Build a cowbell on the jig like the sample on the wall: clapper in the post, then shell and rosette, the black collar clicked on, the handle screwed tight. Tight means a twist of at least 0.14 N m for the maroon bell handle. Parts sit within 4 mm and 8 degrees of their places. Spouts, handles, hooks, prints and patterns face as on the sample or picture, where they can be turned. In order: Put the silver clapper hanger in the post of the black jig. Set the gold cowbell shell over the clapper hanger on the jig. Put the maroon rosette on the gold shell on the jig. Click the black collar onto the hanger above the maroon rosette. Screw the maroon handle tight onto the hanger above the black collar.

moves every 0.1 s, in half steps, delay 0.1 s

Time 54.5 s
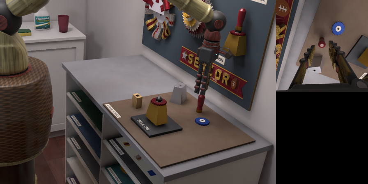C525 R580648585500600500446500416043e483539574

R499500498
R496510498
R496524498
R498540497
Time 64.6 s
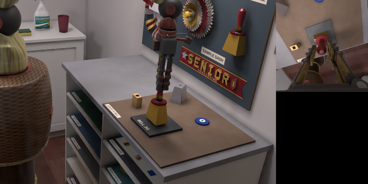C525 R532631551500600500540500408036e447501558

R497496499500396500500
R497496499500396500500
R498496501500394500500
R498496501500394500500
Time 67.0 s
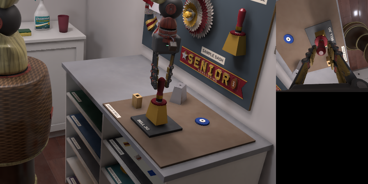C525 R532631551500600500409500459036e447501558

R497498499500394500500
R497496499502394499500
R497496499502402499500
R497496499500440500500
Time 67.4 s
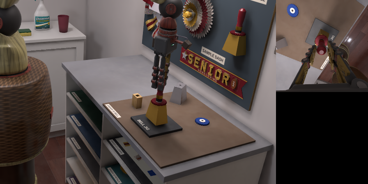C525 R532631551500600500464500407036e446501558

R497496499500478500500
hold
hold
hold
hold
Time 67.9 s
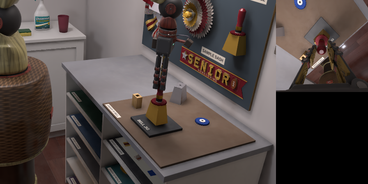C525 R532631551500600500473500404036e446501558

R499498498
hold
hold
R500496500
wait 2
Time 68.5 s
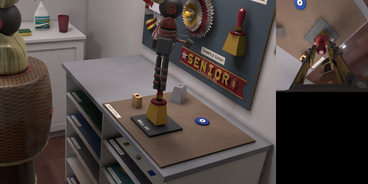C525 R533631551500600500473500404036e447501558

R497498499500500500464
hold
hold
hold
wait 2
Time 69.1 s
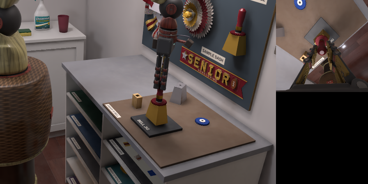C525 R533631551500600500473500404026e447501558

hold
hold
R497496499500524500500
R497496499500566500500
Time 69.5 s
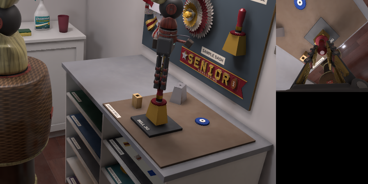C525 R533631551500600500467500406025e447501558

R497496499500594500500
R497496499499604498500
R499496498499606498500
R499496498500606500500
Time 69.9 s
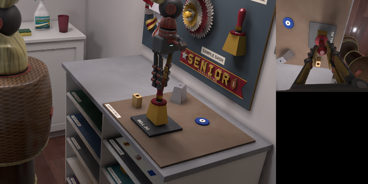C525 R533631551500600500412500453025e446501558

R499496498500604500500
R499496498498604501500
R497496499498606501500
R496496498499606498500
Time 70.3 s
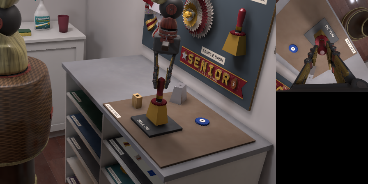C525 R533631551499600500405499530025e447502558

R496496498499606498500
R498496497500606500500
R499498498498604501500
R499498498498604501500
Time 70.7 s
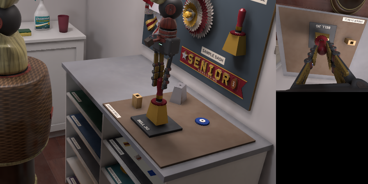C525 R533631551500600501454499589025e447502558

R497496499498606501500
R496496498497606499500
R496498498497606499500
R498498497500606500500
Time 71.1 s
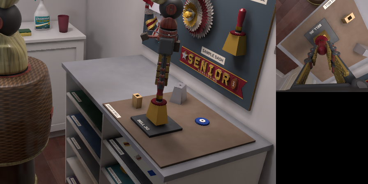C525 R533631551500600500531500595025e446502558

R497498495498606501500
R495498496498604501500
R496498498498604501500
R496496498498606501500
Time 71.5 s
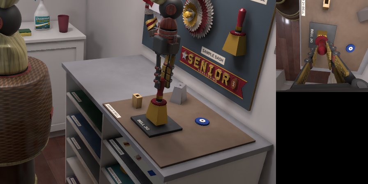C525 R533631551500600501589499546025e446502558

R496496498498606501500
R494498499498606501500
R494498499498606501500
R494496499499604503500
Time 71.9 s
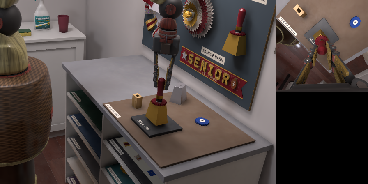C525 R533631551501600500595499468025e446501558

R497496499501604502500
R497498499501606502500
R497498499500606500500
R497498499500606500500
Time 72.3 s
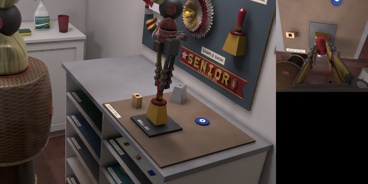C525 R533631551500600500545500411025e446502558

R497498499498582501500
R497498499498540501500
hold
hold
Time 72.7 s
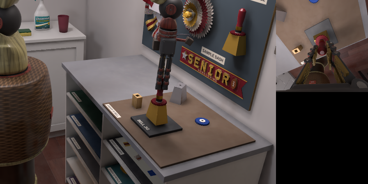C525 R533631551500600500509500400025e447502558

R499496498500500500510
Re513496499
hold
hold
hold
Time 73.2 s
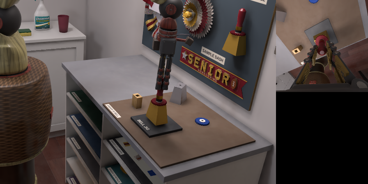C525 R533631551500600500509500400033e447501558

R496498500
R497498499500492500500
R497498499500456500500
R497496499500418500500
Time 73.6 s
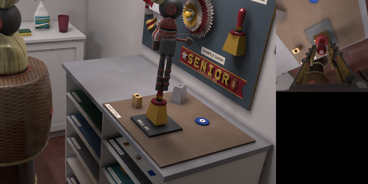C525 R533631551500600500515500401036e447501558

R497496499500398500500
R497496499502394499500
R497498499502394499500
R497498499500396500500
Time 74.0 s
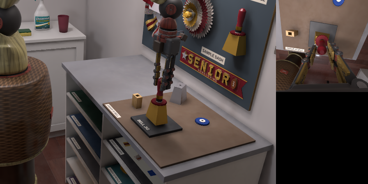C525 R533631551500600500578500438036e447501558

R497498499500396500500
R499496498500394500500
R499496498500394500500
R497496499500394500500
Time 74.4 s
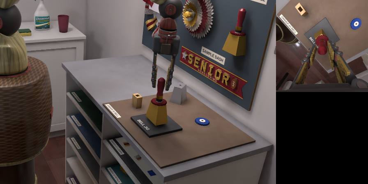C525 R533631550500600500599500512036e447501558

R497498499500396500500
R497496499500396500500
R498496501500394500500
R498496501500394500500
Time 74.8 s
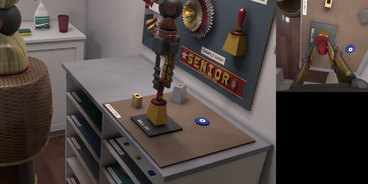C525 R533631551500600500562500579036e447501558

R497498499500394500500
R499498498500394500500
R499496498500396500500
R497496499500396500500
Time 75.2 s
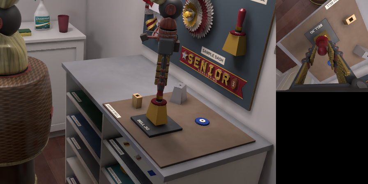C525 R533631551500600500487500599036e447501558

R497496499500394500500
R497498499500394500500
R497498499500396500500
R497498499500396500500
